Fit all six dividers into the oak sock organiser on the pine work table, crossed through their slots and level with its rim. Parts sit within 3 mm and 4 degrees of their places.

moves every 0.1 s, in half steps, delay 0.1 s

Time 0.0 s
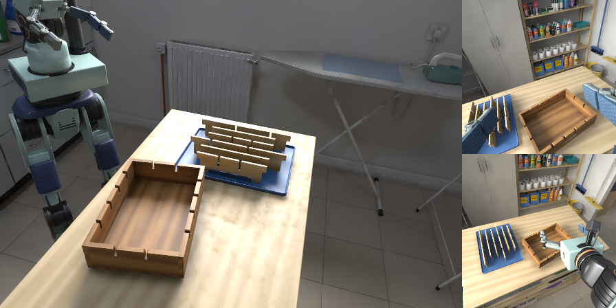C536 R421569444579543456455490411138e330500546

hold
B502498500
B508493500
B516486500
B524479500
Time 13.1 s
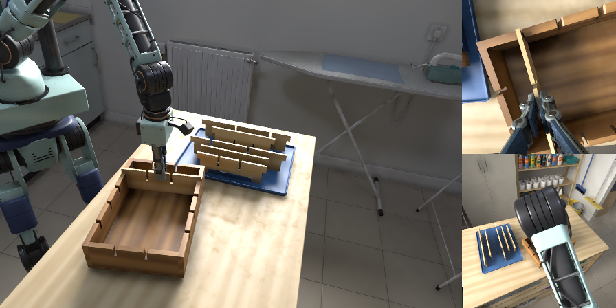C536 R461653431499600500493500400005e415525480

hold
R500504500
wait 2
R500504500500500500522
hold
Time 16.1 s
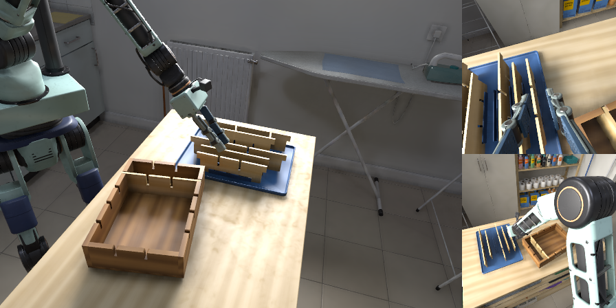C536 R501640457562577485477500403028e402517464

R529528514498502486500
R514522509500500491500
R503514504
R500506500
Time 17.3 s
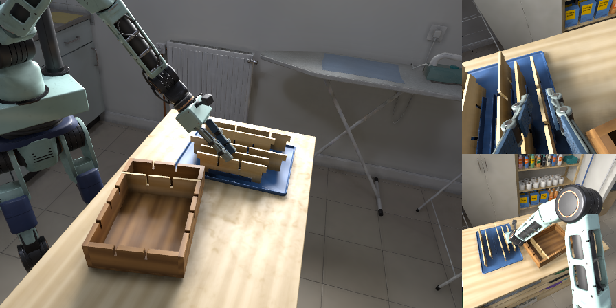C536 R506652460568572484476501403028e411529452

R500530500
R497514501
hold
hold
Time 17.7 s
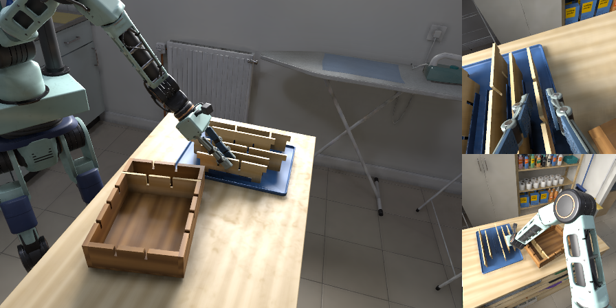C536 R506657460568571484476501403028e414535449

hold
R500500500499500502472
hold
hold
hold
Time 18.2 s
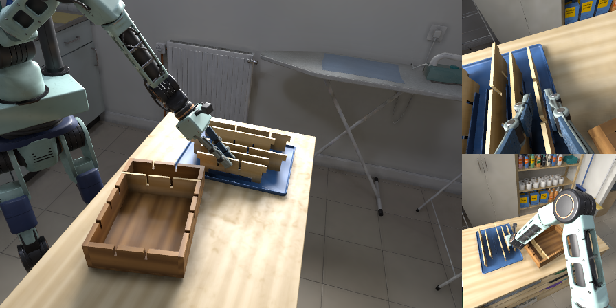C536 R506657460567572483476500403011e414534449

hold
hold
R500494500
R500482500
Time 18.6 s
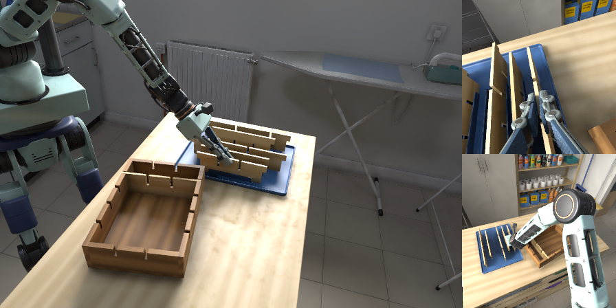C536 R506657460567572483476500403005e414534449

R500462500
R500438500
R495420496
R488410488
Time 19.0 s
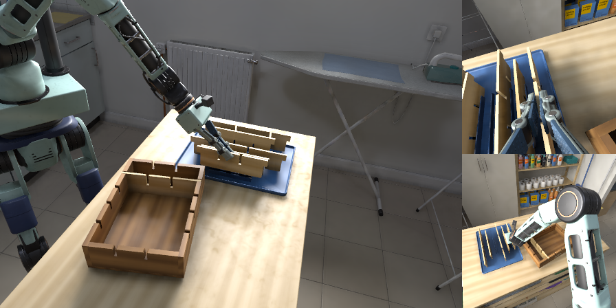C536 R506650460568572484476501403005e410528452

R475418473500498500500
R456440448500494500500
R441462430499494497500
R433478422501494498500
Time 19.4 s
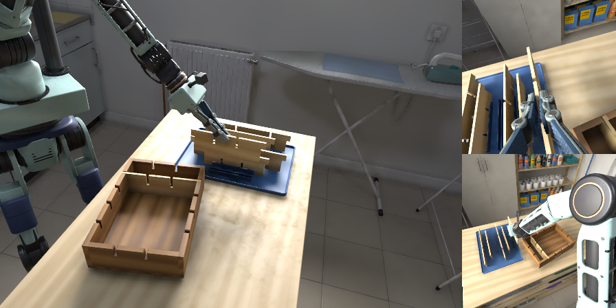C536 R500633453568572485478500403005e396515455

R432486423500492500500
R431492421499492502500
R431498421500494500500
R431500421500494500500
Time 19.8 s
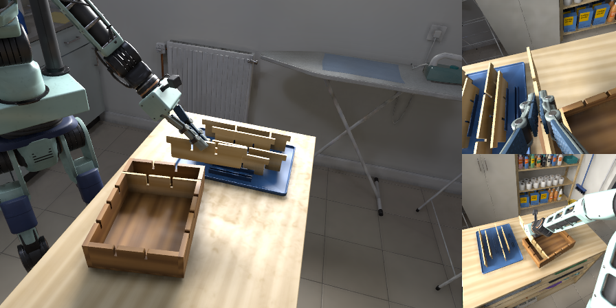C536 R486629437569572488483500401005e380512443

R431504421500492500500
R431506421500492500500
R431508421501494498500
R434512424501494498500
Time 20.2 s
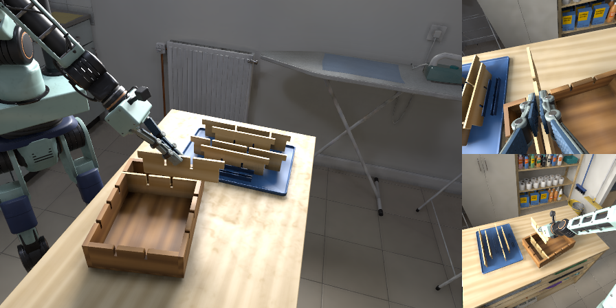C536 R471629419569572492488500401005e362515429

R441518432500494500500
R452522446500496500500
R467524462500498500500
R481524480
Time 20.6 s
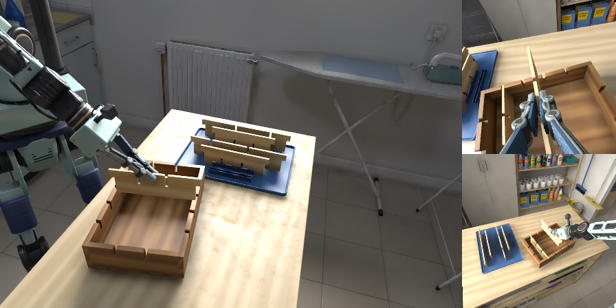C536 R458633405570571495493501400005e345523419

R491518491
R497508496499500502500
R500502500
hold
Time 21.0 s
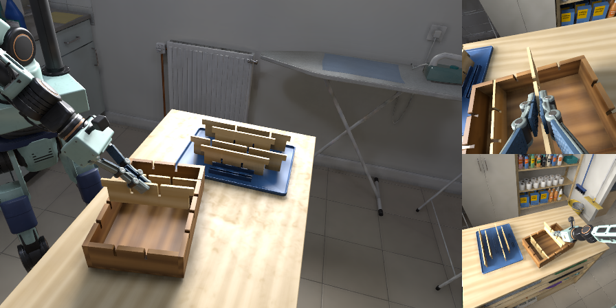C536 R456636402570571496493501400005e343526416

hold
R500504500500500496500
R499512502501500494500
R497522501499500493500
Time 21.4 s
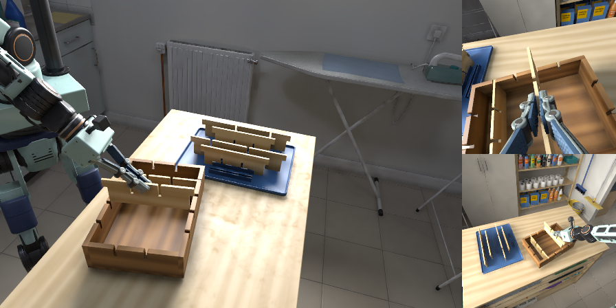C536 R456637402570571495493500400005e343527415

R497530501499498493500
R497530501
R497528501501500498500
R497518501
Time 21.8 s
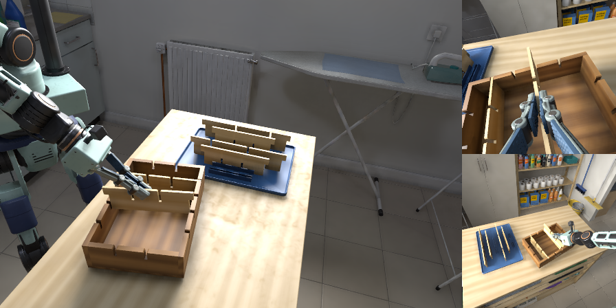C536 R455642402574567496494500400005e339535409

R496512500501500503500
R500512500501500507500
R504518500500500509500
R504528500499500506500
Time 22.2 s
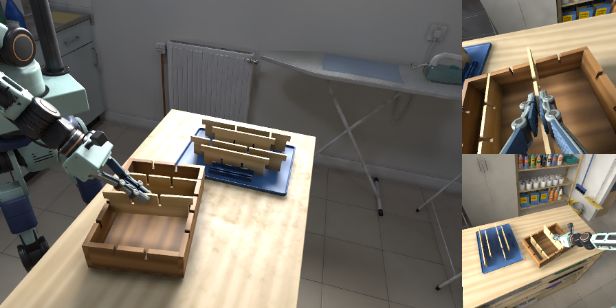C536 R455646402572569496494501400005e341536408

R503538499500500504500
R501542498
R500538500
R500522500
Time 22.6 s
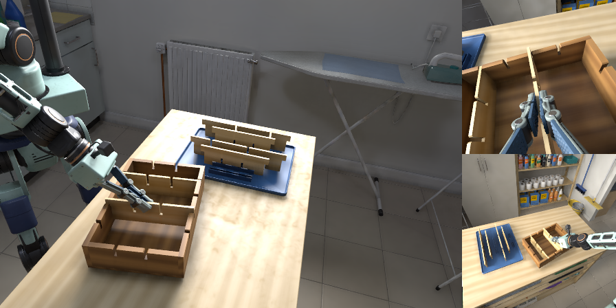C536 R456653402570571496494501400005e346540405

hold
R500504500
hold
R500504500500500500522
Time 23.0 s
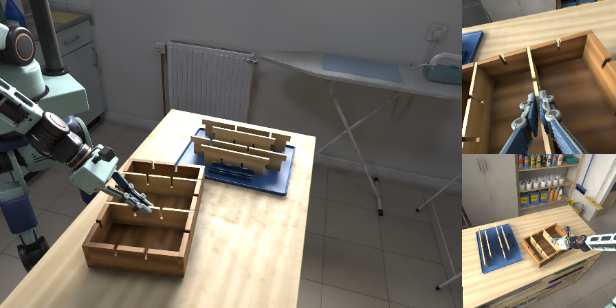C536 R456656402570571496494501400005e347542404

hold
hold
hold
hold
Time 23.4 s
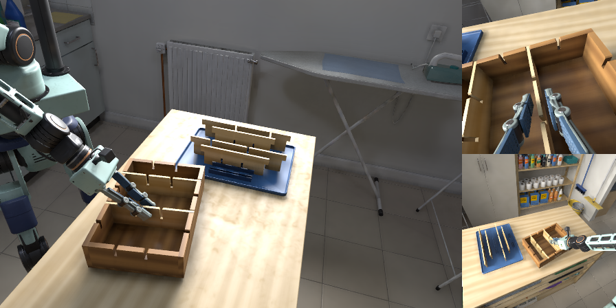C536 R456656402570571496494501400028e347542404

hold
R500496500
R500484500
R501468503
R504442506
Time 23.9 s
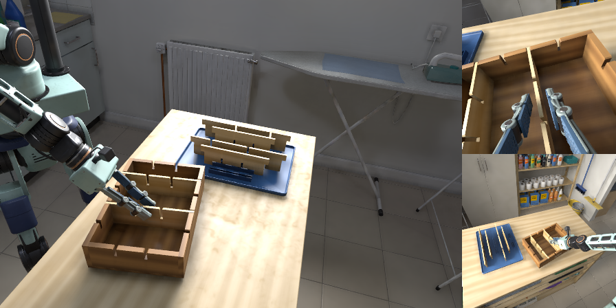C536 R456655402570571496494501400028e347541405

R509426518500502500500
R528436544
R545458573500504500500e557446547
R554474586501504498500e573454546
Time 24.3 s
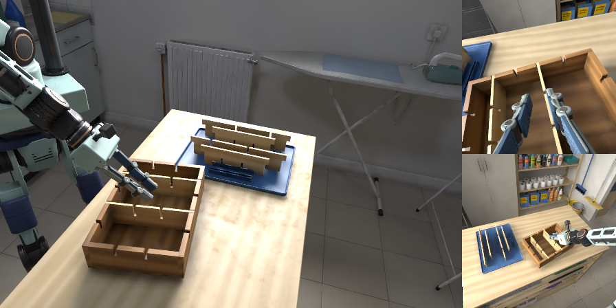C536 R459642407570571495493500400028e348529413

R555482593501504498500e578462546
R553488589500504500500
R554492590500504500500
R555494593500504500500
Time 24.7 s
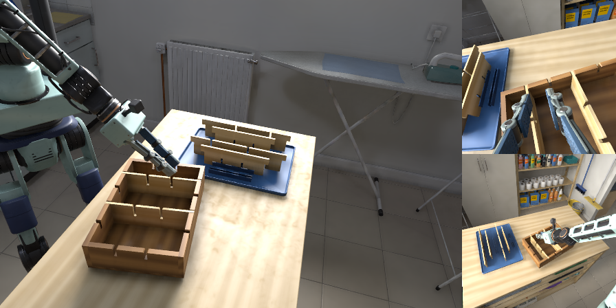C536 R470637426570571493489501401028e365520424

R555494593501504498500
R554496590499504497500
R554498590498504499500
R554498590500504500500
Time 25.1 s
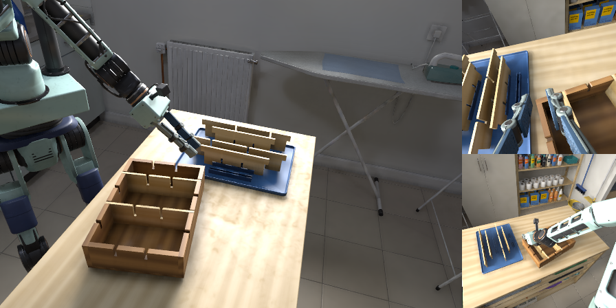C536 R482636446571570491486501401028e381518435

R554498590500504500500
R554502592500504500500
R554502592501504498500
R554502590501506498500e559518557
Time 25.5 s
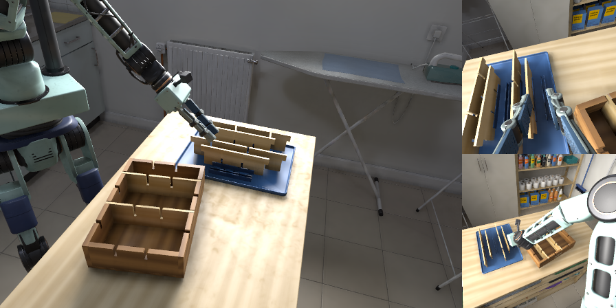C536 R494636466570570488483500401028e396519447

R554504590
R554506592500504500500
R553510589500504500500
R552512587501504498500
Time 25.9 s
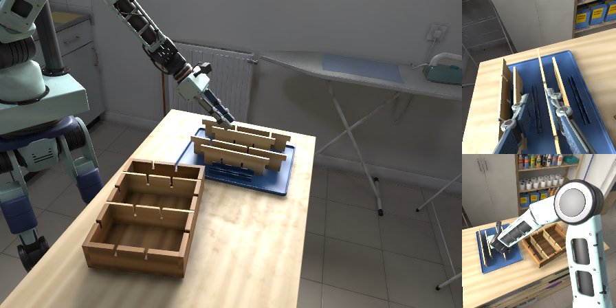C536 R505637486570570486479501402028e409524459

R549516583501504498500
R540520570
R530524552
R519524529501502498500
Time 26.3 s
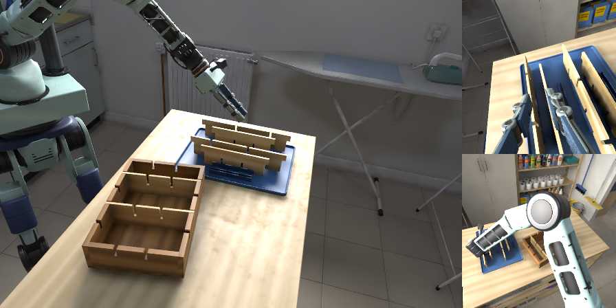C536 R516641504570570484477501403028e420533470

R509520513
R504512506
hold
hold
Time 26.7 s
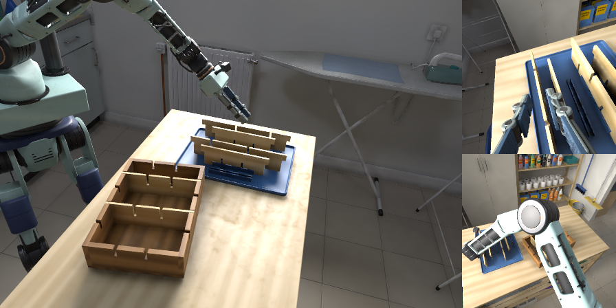C536 R518646508570570483475501403028e424538473

hold
R501512498
R501528498498498499500
R500542500
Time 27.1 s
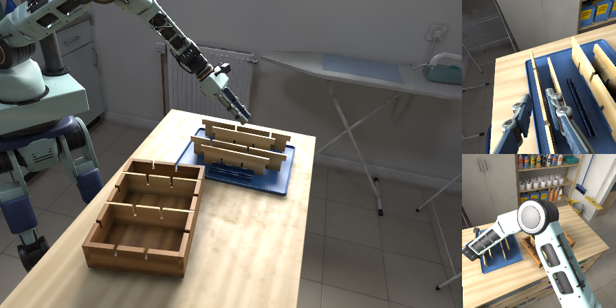C536 R518647508570569483476501403028e424538472

R499550502500500500500
R499542502
R500526500
R499512497
